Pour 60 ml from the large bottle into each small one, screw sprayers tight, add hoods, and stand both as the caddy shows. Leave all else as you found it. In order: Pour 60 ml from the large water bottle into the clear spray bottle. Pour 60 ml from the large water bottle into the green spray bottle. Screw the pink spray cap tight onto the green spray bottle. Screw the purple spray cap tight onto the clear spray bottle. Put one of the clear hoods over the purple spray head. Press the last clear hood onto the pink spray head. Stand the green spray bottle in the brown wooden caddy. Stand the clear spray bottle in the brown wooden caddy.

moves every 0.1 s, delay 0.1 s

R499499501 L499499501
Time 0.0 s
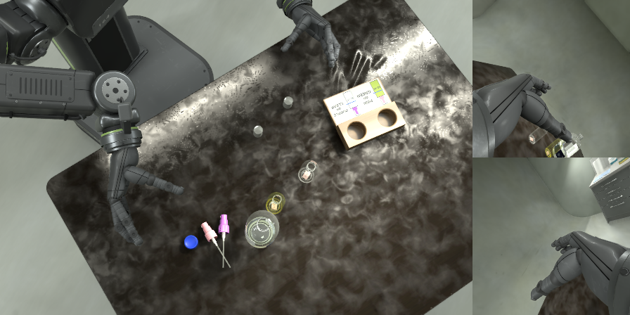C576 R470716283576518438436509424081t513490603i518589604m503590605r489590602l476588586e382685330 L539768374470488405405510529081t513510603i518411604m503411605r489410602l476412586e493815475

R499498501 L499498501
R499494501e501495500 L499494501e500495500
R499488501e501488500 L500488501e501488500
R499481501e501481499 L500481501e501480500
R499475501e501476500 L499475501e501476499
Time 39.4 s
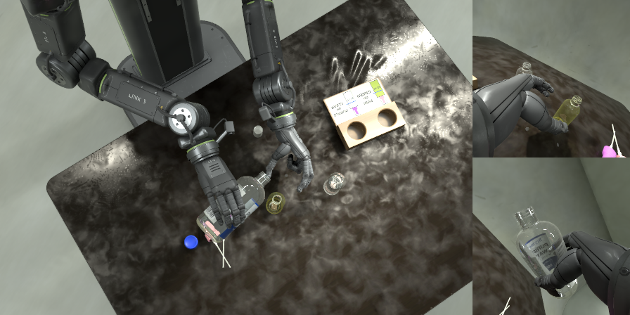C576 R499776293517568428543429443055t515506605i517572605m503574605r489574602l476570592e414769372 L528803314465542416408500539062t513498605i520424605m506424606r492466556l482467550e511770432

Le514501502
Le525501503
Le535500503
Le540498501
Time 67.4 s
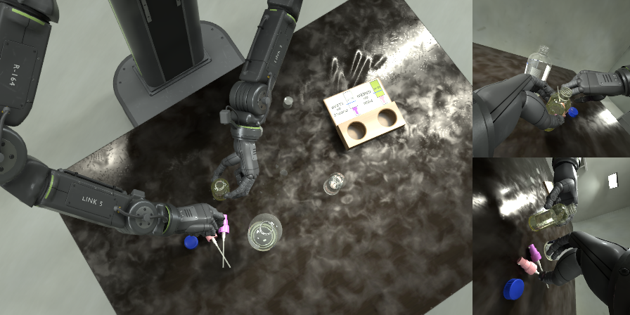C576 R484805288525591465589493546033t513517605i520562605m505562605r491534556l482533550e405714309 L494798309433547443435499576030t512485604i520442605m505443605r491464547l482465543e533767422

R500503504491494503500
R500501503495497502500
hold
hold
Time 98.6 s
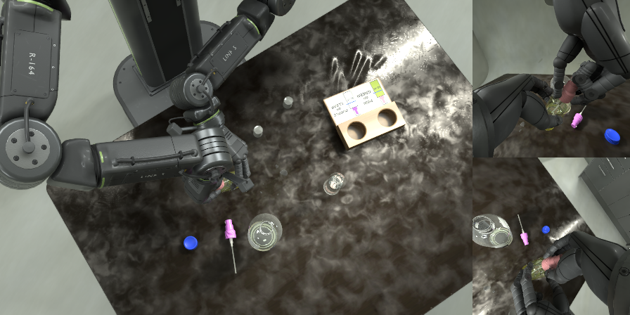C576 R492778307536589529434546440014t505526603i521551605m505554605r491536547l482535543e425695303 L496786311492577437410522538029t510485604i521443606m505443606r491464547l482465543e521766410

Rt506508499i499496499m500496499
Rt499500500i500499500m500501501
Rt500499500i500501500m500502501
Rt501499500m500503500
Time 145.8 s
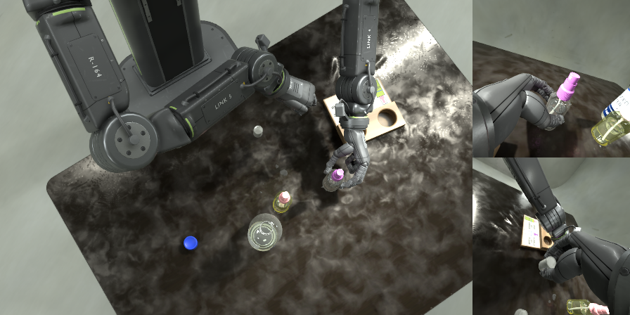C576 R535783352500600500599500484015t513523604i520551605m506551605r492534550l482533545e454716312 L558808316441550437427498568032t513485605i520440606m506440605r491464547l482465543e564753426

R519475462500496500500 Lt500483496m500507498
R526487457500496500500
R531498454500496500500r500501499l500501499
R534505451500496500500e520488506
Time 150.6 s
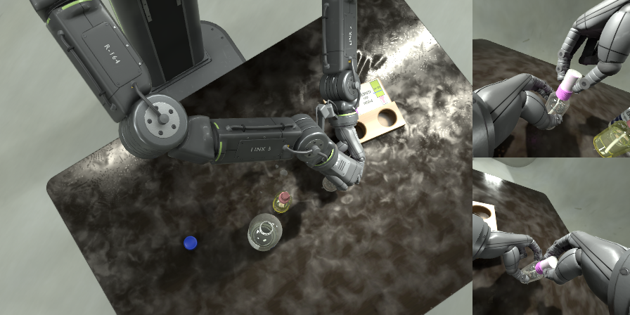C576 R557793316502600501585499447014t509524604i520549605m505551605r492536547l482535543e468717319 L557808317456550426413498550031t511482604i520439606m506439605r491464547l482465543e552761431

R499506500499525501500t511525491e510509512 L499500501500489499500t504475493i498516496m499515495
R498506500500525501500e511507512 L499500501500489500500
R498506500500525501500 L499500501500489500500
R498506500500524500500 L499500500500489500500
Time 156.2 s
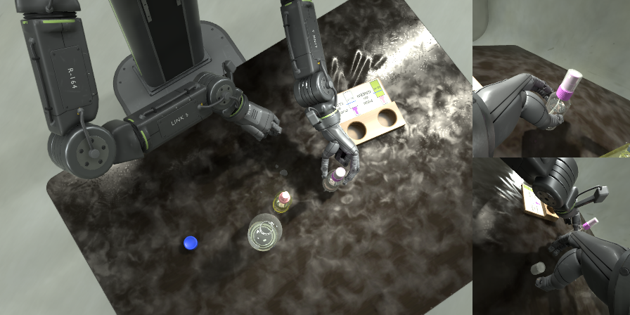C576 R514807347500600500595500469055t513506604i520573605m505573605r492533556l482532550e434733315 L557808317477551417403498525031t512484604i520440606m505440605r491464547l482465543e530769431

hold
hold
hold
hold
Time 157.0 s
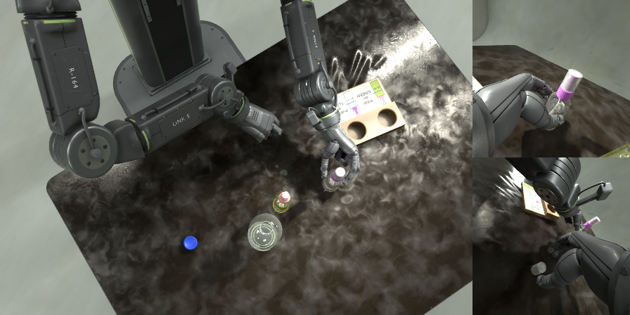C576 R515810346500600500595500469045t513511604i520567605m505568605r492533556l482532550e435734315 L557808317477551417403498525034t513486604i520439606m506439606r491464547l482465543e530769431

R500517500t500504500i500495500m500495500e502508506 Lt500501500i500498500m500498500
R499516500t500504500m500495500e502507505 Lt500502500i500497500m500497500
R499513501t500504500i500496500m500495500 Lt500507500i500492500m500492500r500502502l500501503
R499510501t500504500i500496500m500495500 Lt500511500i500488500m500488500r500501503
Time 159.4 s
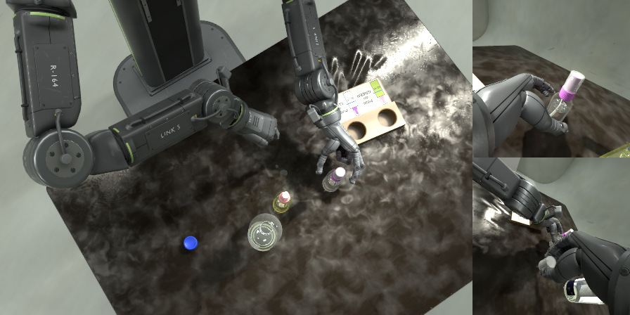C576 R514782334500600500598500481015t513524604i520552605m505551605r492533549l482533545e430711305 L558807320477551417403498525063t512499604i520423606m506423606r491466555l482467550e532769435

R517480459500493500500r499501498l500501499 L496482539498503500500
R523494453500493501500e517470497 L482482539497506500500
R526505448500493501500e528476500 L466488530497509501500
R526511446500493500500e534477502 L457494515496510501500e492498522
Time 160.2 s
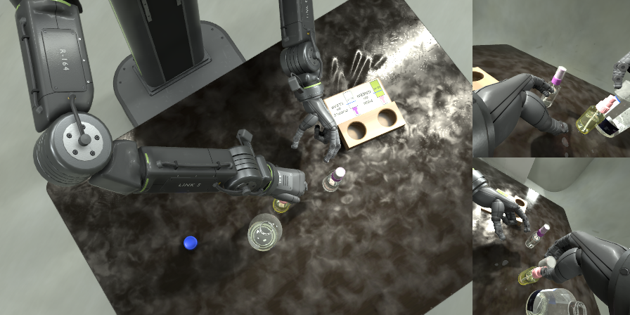C576 R528783304500600501600500496015t513524604i520552605m505551605r491535547l482535543e442698305 L539802324461545419410499543063t513499604i520423606m506423606r491466555l482467550e530768445

L477503460497508500500
L483502470498506500500
L490501483
hold
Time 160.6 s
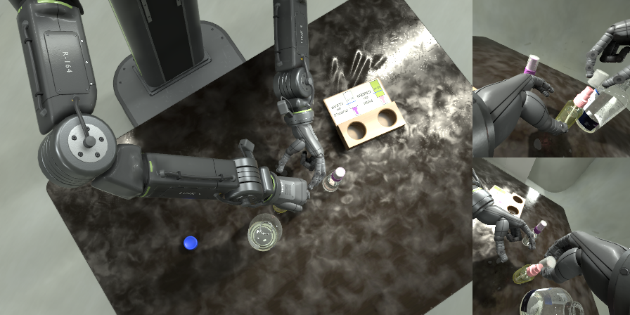C576 R528784303500600500600500496015t513524604i520552605m505551605r492535547l482535543e443698305 L533803314456543421413500549063t513499604i520423606m506423606r491466555l482467550e530769434

hold
hold
hold
hold
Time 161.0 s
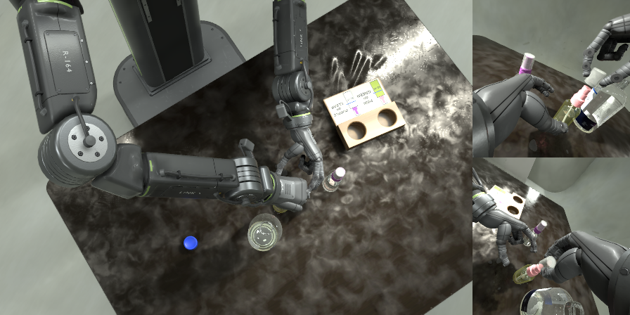C576 R528784303500600500600500496015t513524604i520552605m505551605r492535547l482535543e443698305 L533803314456543421413500549063t513499604i520423606m506423606r491466555l482467550e530769433

hold
R499499502
hold
hold
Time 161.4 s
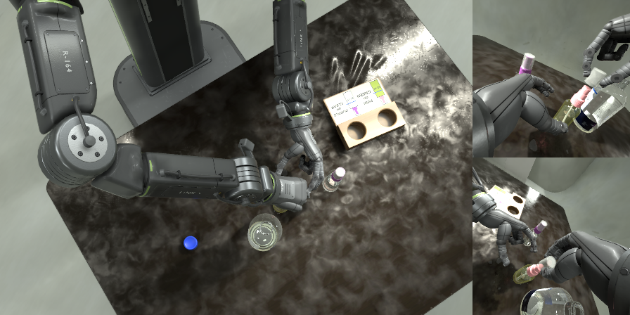C576 R528784303500600500600500496015t513524604i520552605m505551605r492535547l482535543e443698305 L533803314456543421413500549063t513499604i520423606m506423606r491466555l482467550e530769433

hold
L497503496t500495500i500502500m500505500
L493506489
L489510482t500495500
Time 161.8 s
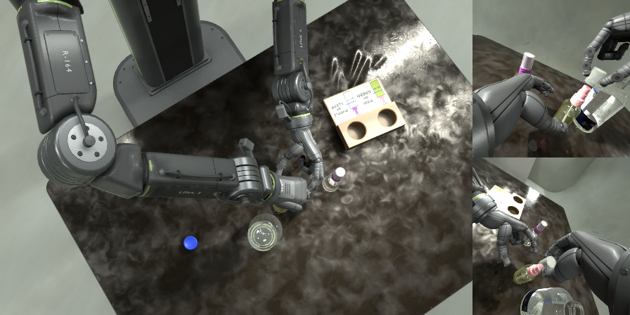C576 R528783303500600500600500496015t513524604i520552605m505551605r492535547l482535543e443698305 L533804313456543421413500549057t513495604i520425606m506427606r491466555l482467550e528769431

L487511479t500495500i500502500m500505500
L488510480t500495500m500505500
L489508484500500500500t500495500i500502500m500505500
L493504490t500496500i500502500m500505500
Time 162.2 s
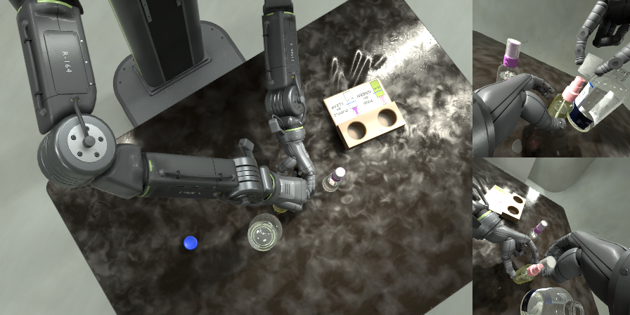C576 R527784303500600500600500496015t513524604i520552605m505551605r492535547l482535543e443698305 L529808306456543421413500549048t513490604i520426606m506432606r491466555l482467550e522769424

Lt500496500i500502500m500506500
Lt500496500i500503500m500506500
Lt500496500m500506500
Lt500496500i500503500m500506500
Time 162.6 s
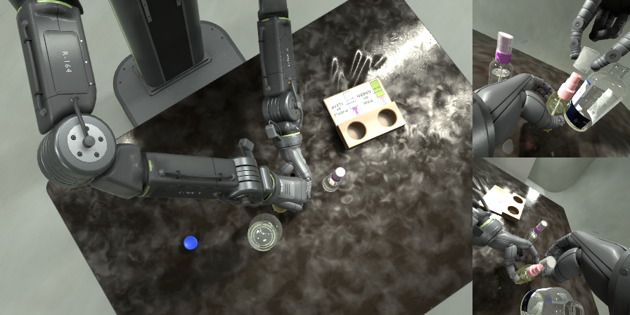C576 R527784303500600500600500496015t513524604i520552605m505551605r492535547l482535543e443698305 L528808305456543421413500549040t513486605i520429606m506438606r491466555l482467550e520769422

Lt500501500i500503499m500501499
Li500503499
Li500505500
Li500505500
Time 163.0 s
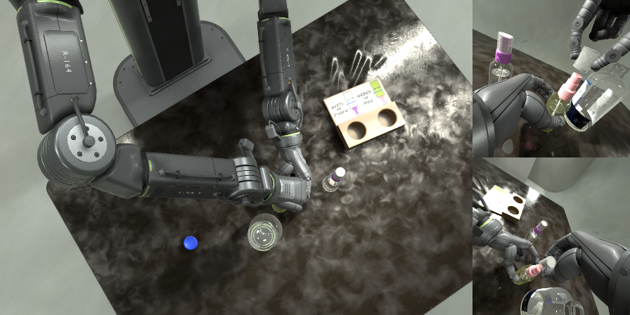C576 R527784303500600500600500496015t513524604i520552605m505551605r492535547l482535543e443698305 L528808305456543421413500549039t513488605i520434605m506439605r491466555l482467550e520769422

Li500505500
Li500505500
Li500505500
Li500505500
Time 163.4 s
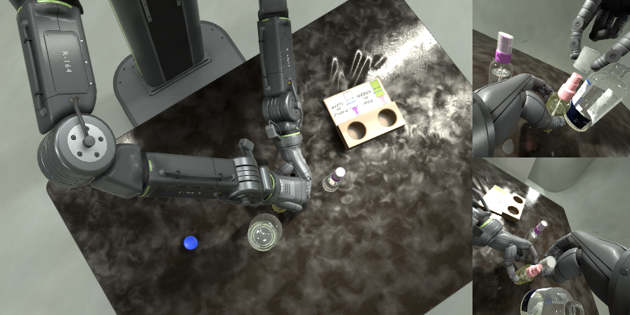C576 R527784303500600500600500496015t513524604i520552605m505551605r492535547l482535543e443698305 L528808305456543421413500549036t513488605i520439605m506439605r491466555l482467550e520769422

Li500503500
R499500502500500499500 Lt500492499m500503499
R497502503500500498500 Lt501484498i499505499m499506499r500500498l501500498
R496504503 Lt501479496i499508498m499508498
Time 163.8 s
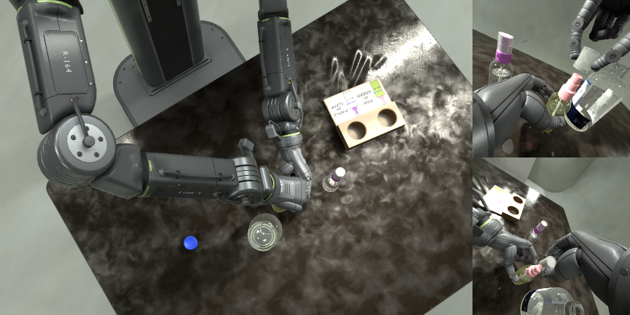C576 R527784303501600500600499496015t513524604i520552605m505551605r492535547l482535543e442698305 L528808305456543421413500549034t513486604i520440606m506440605r491466555l482467550e520769422

R497504502500500498500 Lt501482496r500500497
R499504502 Lt501481496i499511497m500509497l501500498
R500503501 Lr500500498
R500504501 Lr500500498l500500498
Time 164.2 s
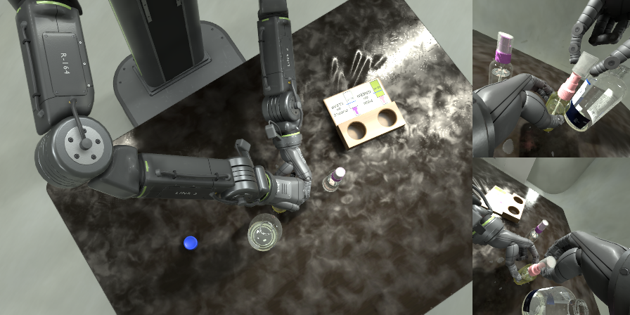C576 R527785304502600501600498496015t513524604i520552605m505551605r492535547l482535543e441700305 L528808305456543421413500549032t513485604i520440605m505440605r491466552l483467547e520769422

R500504501 Lr500500498l500500498
R499506502
R499506502 Lr500500498l500499498
R499506502i498494498m500492496r500501500
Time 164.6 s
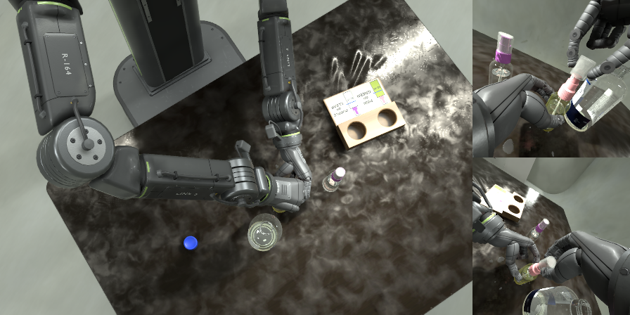C576 R527787303502600500600498496015t513524604i520552605m505551605r492535547l482535543e441701305 L528808305456543421413500549032t513485604i520441605m505440605r492466550l482466544e520769422

hold
Lt502481496r500499498l500499499
hold
hold
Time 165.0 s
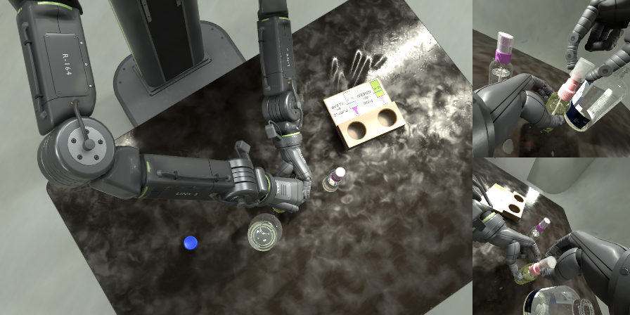C576 R527787303503600500600498496015t513523604i519552605m505551605r492536547l482535543e442701305 L528808305456543421413500549032t513485604i520441605m505440605r492466548l482465543e520769422

Rt502520494i499491498m499490496 Lt502475494i498514497m500511497r500499499
Rt503525491i499489496m499488494 Lt502474493i498514496m500512496
Lr500499499e508499500
Rm500487494 Lm499512496e515499500
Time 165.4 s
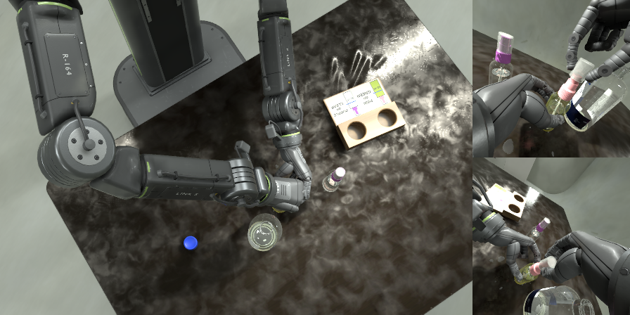C576 R527788303502600500600498496014t513524604i520551605m505551605r492536547l482535543e442702305 L528808305456543421413500549032t513485605i520441606m506441605r492465547l482465543e521769422

Le522498500
Le527497499
Le531494497
Le535492494
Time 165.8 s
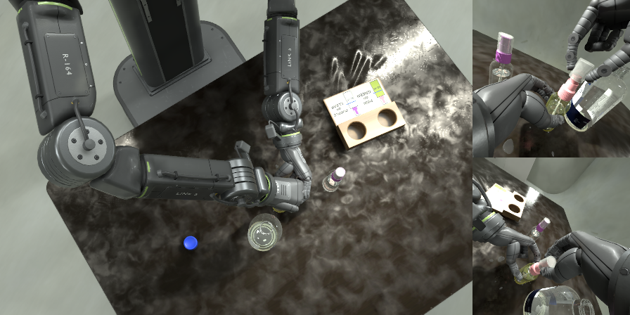C576 R527788303502600500600498496015t514524604i520552605m506551605r492536547l482535543e442702305 L528808305456543421413500549032t512485605i520441605m505441605r492464547l482465543e529768422

Le538489491
R500504502
R499507502500501500500 Le517494494
R499510502500502500500
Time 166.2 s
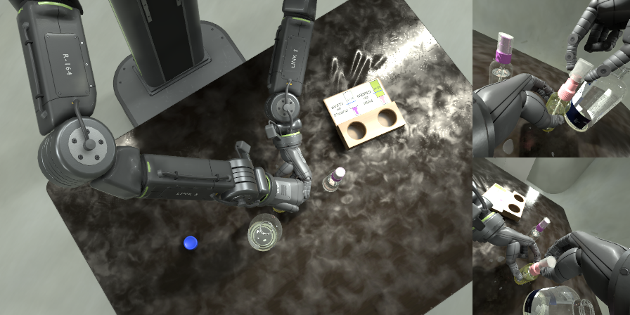C576 R527788303502600500600498496014t514524604i520551605m506550605r492536547l482535543e442702305 L528808305456543421413500549032t512485605i520441605m505441605r492464547l482465543e538765420

R499512502500504500500 L500499501500499500500
R499513502500506501500 L500500501500498500500
R499514502500508501500 L499500501500497500500
R499514501500510500500 L499500501500497500500
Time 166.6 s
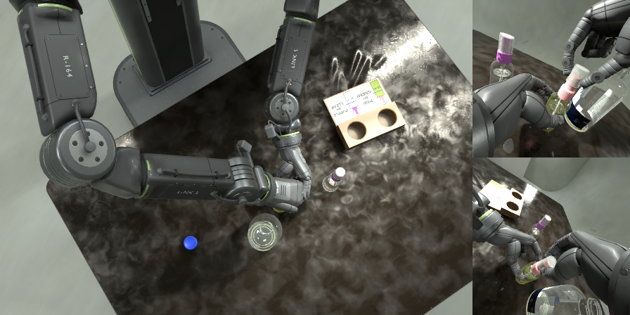C576 R527791304502600500599498489014t514524604i520551605m506551605r492536547l482535543e441706305 L528808305458543420412500547032t512485605i520441605m505441605r492464547l482465543e538765420

R498514501500511500500 L499499501500496500500
R498512501500515500500 L499499501500495500500
R498509501500519500500 L499499501500493500500
R499508501500522500500 L499499501500492500500
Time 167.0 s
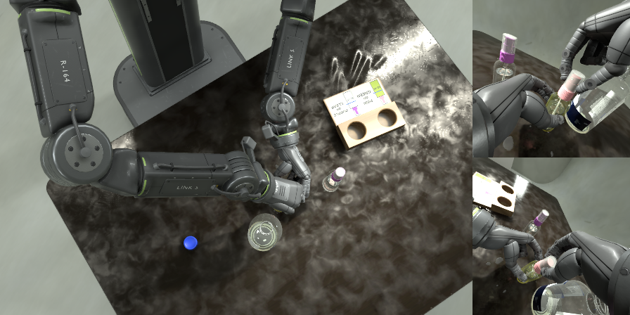C576 R527793304503600500596497472014t511524604i520551604m506551605r492536547l482535543e438713306 L528808305463543418409500541032t512485605i520441605m505441605r492464547l482465543e536766420

R499507501500524500500 L499500501500492500500
R499507501500524500500e499521507 L499500501499492500500t504474493i498515496
R498506500500524500500 L499500501499492500500
R498506500499524500500 L499500500500491500500
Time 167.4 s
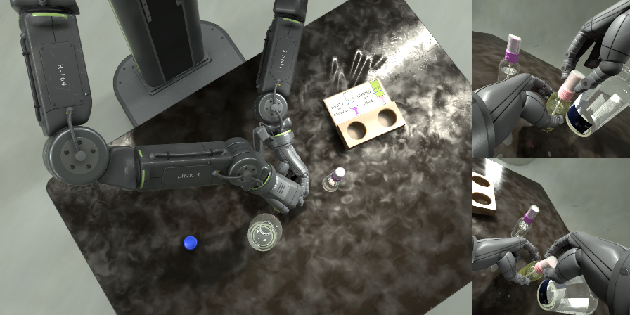C576 R527793304503600499587497451014t508525604i520550604m506552605r492536547l482535543e437720308 L528808305469542415406500534032t512485604i520440606m505441605r492464547l482465543e532767419

R498506500500525500500 L499500501500491500500
R499507500500525500500 L499499501500491500500
R499506500500525500500 L499500501500491500500
R499506500500524500500 L499500501500491500500
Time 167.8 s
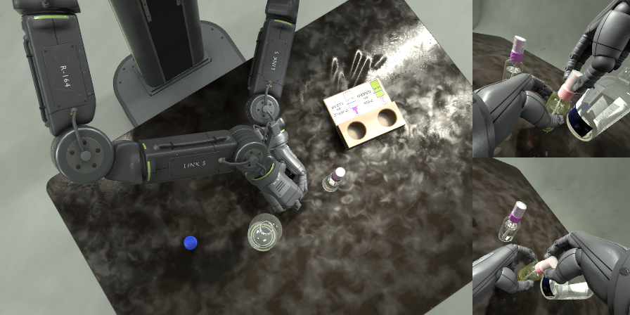C576 R527793304503600498570497429013t506525604i520549604m506552605r492536547l482535543e438724310 L527808305477542412403500525032t512485604i520441606m505441605r492464547l482465543e528767419

R498506501500524501500e513511508 L499500501500491500500
R498506501500524501500e515510508 L499499501500492500500
R498506501500524501500t512524491e516510509 L499499500500492500500
R499506501499519500500e512509508 L500500500500494500500
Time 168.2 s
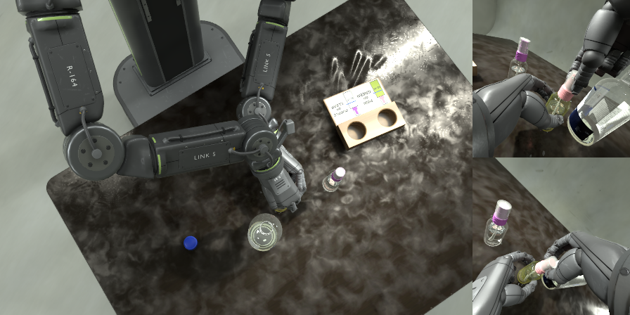C576 R527793304502600498549497413012t504526603i520549604m506552605r492536547l482535543e443727313 L527808305485543411401500517032t512485604i520441606m505441605r492464547l482465543e524768417

Rt515523492 L500500500
hold
hold
Rt516523491
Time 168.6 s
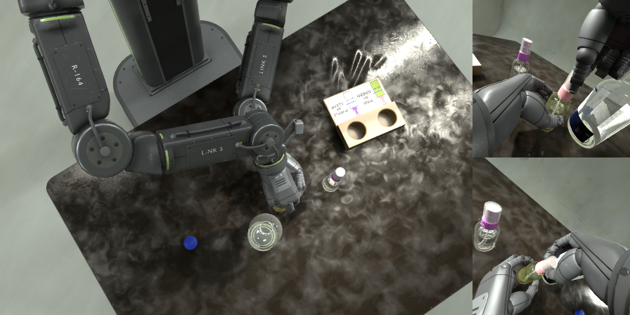C576 R527793304502600497541496409012t504526603i520550604m506552605r492536547l482535543e444728314 L527808305487543410401500514032t512485604i520441606m505441605r492464547l482465543e523767417

hold
Rt511514496i498494498m498491496 Lt505474493
Rt501502500i500499500m500498500
Rt499499500i500501500m500501500
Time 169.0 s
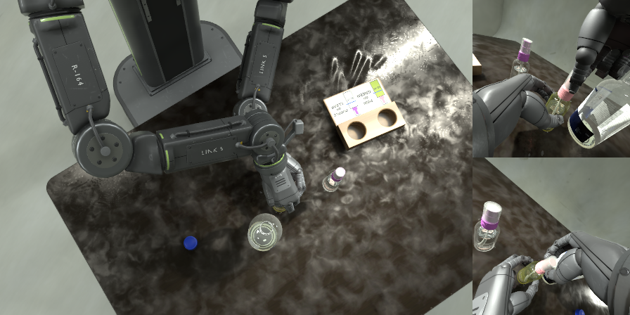C576 R527793304502600497541496409013t504526603i520550604m506552605r492536547l482535543e444728314 L527808305487543410401500514032t512485604i520441606m505441605r492464547l482465543e523767417

Rt500499500m501502500
Rt500498500i500502500m500502500
Rt500497500i500502500m500502500
Rt503492501i500508501m500508500r500500501l500499502
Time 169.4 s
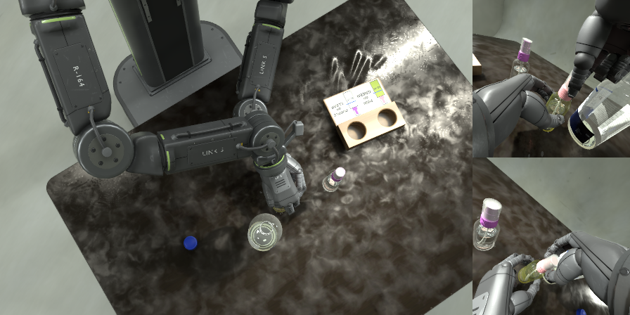C576 R527795304502600497540497409018t503523603i521553604m506555605r492536547l482535543e445729314 L527808305488543410401500513032t513485605i520441606m505441605r492464547l482465543e523768417

Rt506488501i499516500m500515499r500499503l500499503
R499499501t507486501i499520500m499516499r500497504l501498504
Rt506490501i499512500m499510500r500499505l501499504 L499499501
Ri500504500l500500503
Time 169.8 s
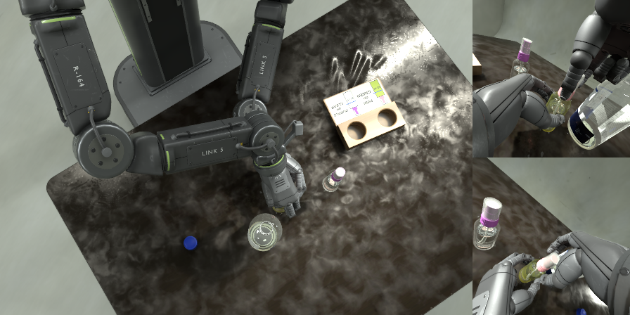C576 R527795304502600497540497409049t510510604i520572605m506571605r492534551l482533547e444729314 L527808305488543410401500513032t514485605i519441606m505441605r492464547l482465543e523767417

Rr500500503l500500502
Rm500499500
Rt501500500r500500502l500499502
Rl500500501
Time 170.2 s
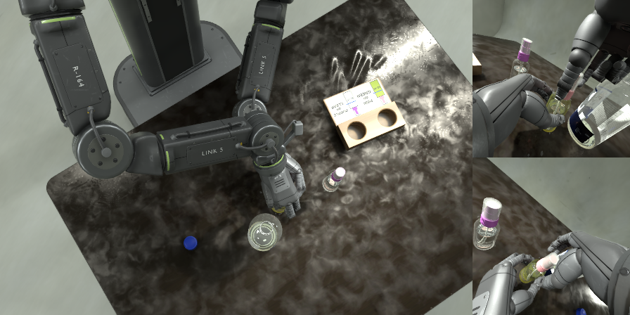C576 R526795304502600497540497409051t512508604i520571605m505571605r492534554l482533549e444729314 L527808305488543410401500513031t514485605i519441606m505441605r492464547l482465543e523767417

Rl500500501 Lt501474493
R500498501r500500501
R500494501
R500487501
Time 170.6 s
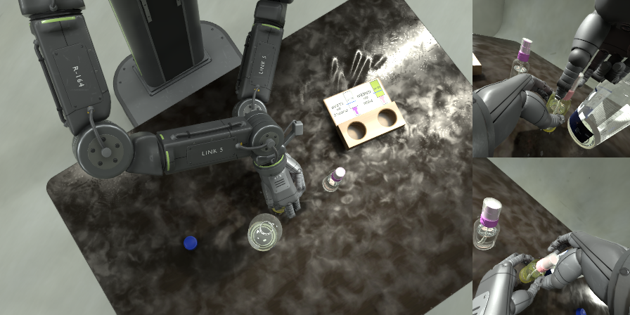C576 R527794304502600497540497409050t512508604i520571605m505570605r492534555l482533550e444729314 L527808305488543410401500513031t513485605i519441606m505441605r492464547l482465543e523767417

R499480500501500500500
R497475500501499499500
R491472500503496498500
R484472500505493495500 L500497501
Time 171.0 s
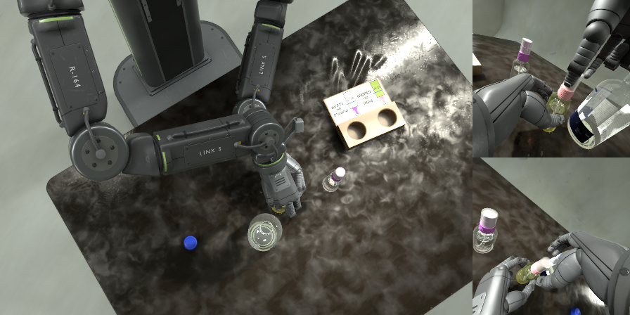C576 R525786304503600499543498410050t512508604i520571605m505570605r492534556l482533550e442726312 L527808305488543410401500513031t513485605i519441606m505441605r492464547l482465543e523767417

R476473499507489493500e457482486 L500493501
R470474498509486491500 L500486502500499500500
R465475498510484490500 L502478504e506501507
R464476498511483489500 L505472510t501474493
